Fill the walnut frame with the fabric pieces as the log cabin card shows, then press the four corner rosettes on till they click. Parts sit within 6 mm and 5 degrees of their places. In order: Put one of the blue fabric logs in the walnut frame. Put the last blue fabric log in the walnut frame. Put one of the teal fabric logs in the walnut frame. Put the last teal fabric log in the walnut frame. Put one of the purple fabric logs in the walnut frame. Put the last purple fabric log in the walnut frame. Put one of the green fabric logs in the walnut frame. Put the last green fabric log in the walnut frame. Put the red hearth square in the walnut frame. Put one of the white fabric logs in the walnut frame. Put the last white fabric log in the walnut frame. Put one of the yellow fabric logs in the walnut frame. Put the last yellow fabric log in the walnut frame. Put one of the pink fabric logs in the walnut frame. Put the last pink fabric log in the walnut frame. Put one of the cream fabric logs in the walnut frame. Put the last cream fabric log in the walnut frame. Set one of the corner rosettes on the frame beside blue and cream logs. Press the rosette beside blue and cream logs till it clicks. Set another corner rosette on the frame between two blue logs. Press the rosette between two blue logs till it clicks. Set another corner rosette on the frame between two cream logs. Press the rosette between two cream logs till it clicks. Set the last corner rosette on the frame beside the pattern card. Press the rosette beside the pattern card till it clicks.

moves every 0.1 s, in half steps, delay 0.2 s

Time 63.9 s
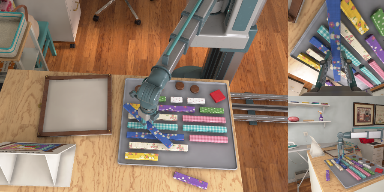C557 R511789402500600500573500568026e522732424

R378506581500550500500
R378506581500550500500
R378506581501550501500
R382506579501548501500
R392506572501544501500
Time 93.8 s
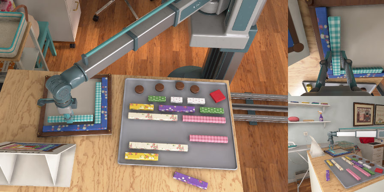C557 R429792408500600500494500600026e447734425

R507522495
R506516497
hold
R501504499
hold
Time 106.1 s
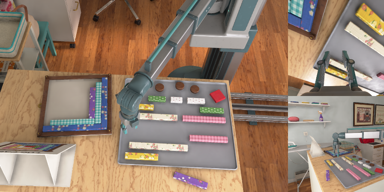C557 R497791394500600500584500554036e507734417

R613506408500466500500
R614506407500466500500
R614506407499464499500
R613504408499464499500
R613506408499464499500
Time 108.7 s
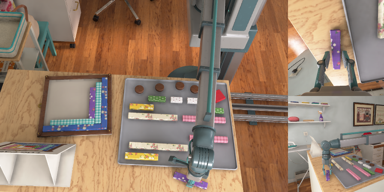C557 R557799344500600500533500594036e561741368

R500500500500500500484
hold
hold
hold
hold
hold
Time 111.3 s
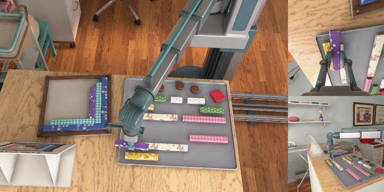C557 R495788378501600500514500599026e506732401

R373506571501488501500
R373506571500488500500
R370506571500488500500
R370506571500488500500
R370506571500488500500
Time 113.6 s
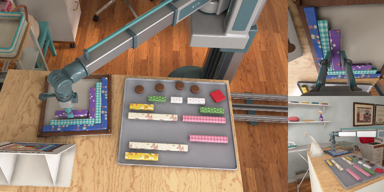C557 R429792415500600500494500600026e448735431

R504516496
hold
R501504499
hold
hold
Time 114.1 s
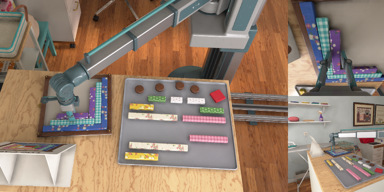C557 R430797414500600500494500600026e449739431

R500500500500500500510
hold
hold
hold
hold
hold
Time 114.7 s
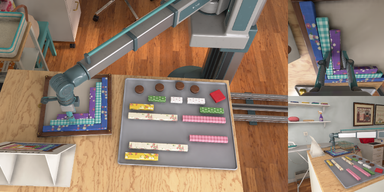C557 R430797414500600500494500600034e449739430

R504490501
R510472501
R536456503
R574454505
R612464507
R636480510500502500500
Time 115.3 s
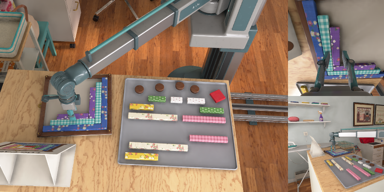C557 R433793414500600500494500600036e450736431

R648492513
R651500512500504500500
R652502511
R652504511
R652504511499502499500
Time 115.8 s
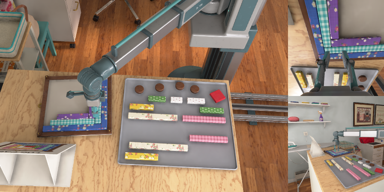C557 R460789416499600500496500600036e474732434

R651504512500504497500
R651504512
R652504511
R654506512500502500500
R654504512500502500500
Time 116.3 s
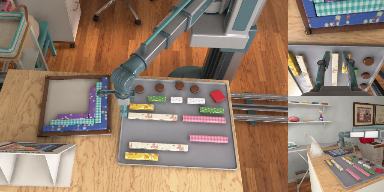C557 R491790418500600500498500600036e502733438

R654504512500504500500
R651504512
R651504512
R651504512500502497500
R652504511
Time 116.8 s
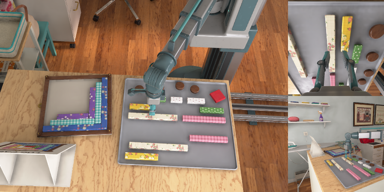C557 R521791420499600500500500600036e530734442

R652504511499504499500
R652504511500504500500
R654504512
R652504511
R651504512500502497500
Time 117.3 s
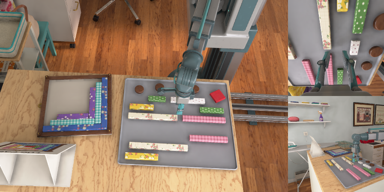C557 R552792422499600500502500600036e557735446

R644504511
R632504512500504497500
R605504509
R573502506
R541500502
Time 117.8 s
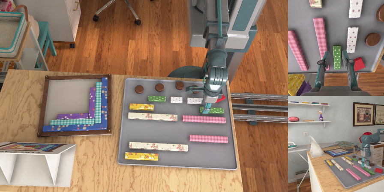C557 R578793425500600500503500600036e581735449

hold
hold
hold
hold
hold
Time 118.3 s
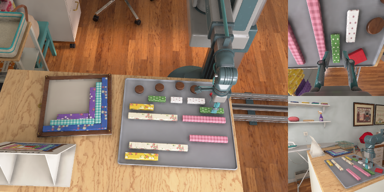C557 R588793425500600500504500600036e589735450

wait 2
R500518500
R500532500
R500538500
R500530500
hold
R500508500
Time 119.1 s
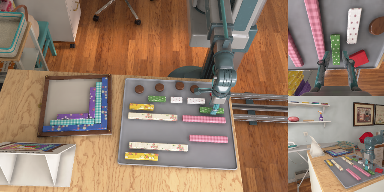C557 R588796425500600500504500600036e589738450

hold
hold
R500500500500500500484
hold
hold
hold
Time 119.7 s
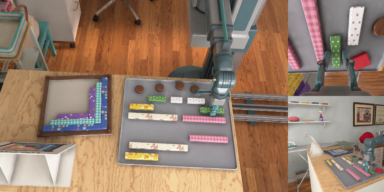C557 R588799425500600500504500600036e589740450

hold
hold
R500490500500500500490
R500470500500500500490
R483448501500504500490
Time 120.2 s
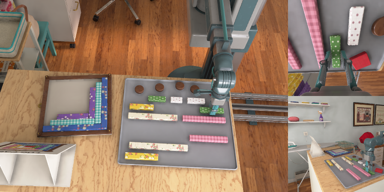C557 R588799425500600500504500600027e589740450

R452434502500514500500
R417438505500524500500
R386458507500532500500
R367480506501538501500
R359494507501540501500
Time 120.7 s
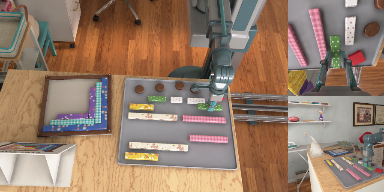C557 R584791425500600500508500600026e584733451

R355502509500542503500
R355504509500542503500
R355506509500542503500
R353504507500542500500
R353504507500542500500
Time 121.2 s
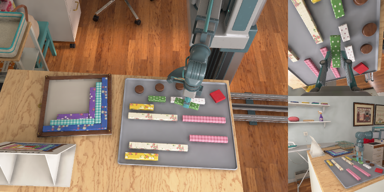C557 R555787427501600500536500593026e561731451

R353504507500542500500
R355506509500542503500
R355506509500542503500
R355506509500542503500
R355504509501542501500
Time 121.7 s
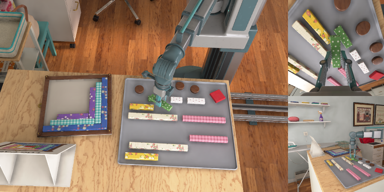C557 R525788429501600500562500579026e536732451

R353504507501542501500
R353504507500542500500
R355506509499542501500
R355506509499542501500
R355506509501542501500
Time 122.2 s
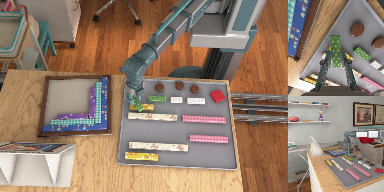C557 R496789430501600500582500558026e511732450

R355504509501542501500
R355504509501542501500
R355504509500542500500
R362504507499540501500
R376504506500536500500
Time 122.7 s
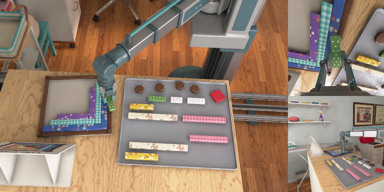C557 R467790432500600500595500531026e484733450

R403504506501528501500
R435502503501520501500
R463502502
hold
hold
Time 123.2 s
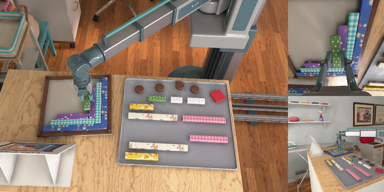C557 R444791433501600500600499508026e462734449

hold
hold
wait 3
R501512499
R503524497
R507530495
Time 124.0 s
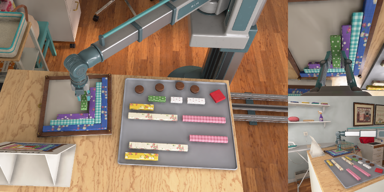C557 R442791433500600500600500506026e461734449

R508528494
R508522494
R504516496
R503510497
hold
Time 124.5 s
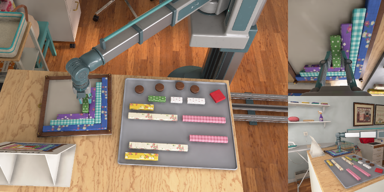C557 R443796432500600500600500506026e462738448

hold
hold
R500500500500500500510
hold
hold
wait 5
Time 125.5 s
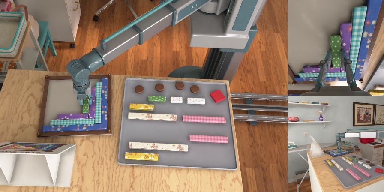C557 R443797432500600500600500506027e462739448

R503490500
R508470500500496500500
R526456502500486500500
R553454505500472500500
R578464509500460500500
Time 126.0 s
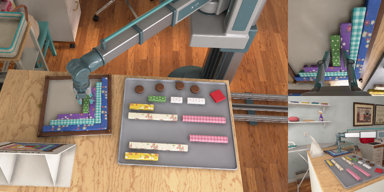C557 R444796432500600500600500507036e462738448

R594482510500452500500
R600494512500450500500
R601502511500448500500
R601504511499448499500
R602506509499448499500
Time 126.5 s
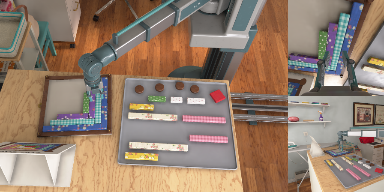C557 R458789433500600500595500532036e476733450

R602506509500448500500
R602506509500448500500
R602506509501446499500
R601506511501446499500
R601506511501448499500
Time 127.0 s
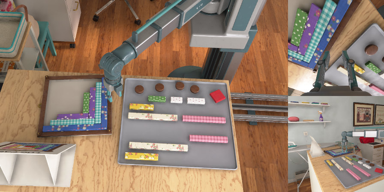C557 R478790435499600500577501563036e495733454

R601506511500448500500
R601506511500448500500
R602506509500448500500
R601504511500448500500
R602504509500448497500
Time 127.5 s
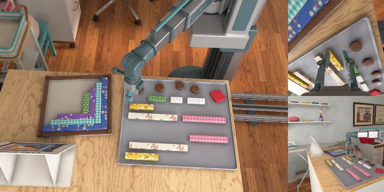C557 R499792437499600500549500587036e514734457

R598504511500450497500
R590504508500454497500
R571504508500462500500
R550502505500474500500
R527502503500486500500
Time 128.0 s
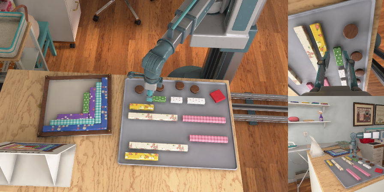C557 R519792439500600500516500599036e531735461

hold
hold
hold
hold
hold
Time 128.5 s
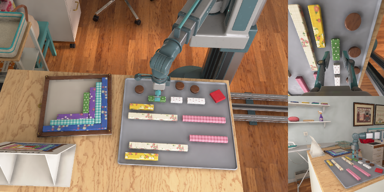C557 R525793440500600500504500600036e537736462

hold
hold
R500516500
R500532500
R500536500
R500530500
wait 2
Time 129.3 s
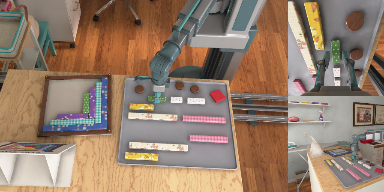C557 R525797440500600500504500600036e537738462

hold
R500502500500500500484
hold
hold
hold
hold
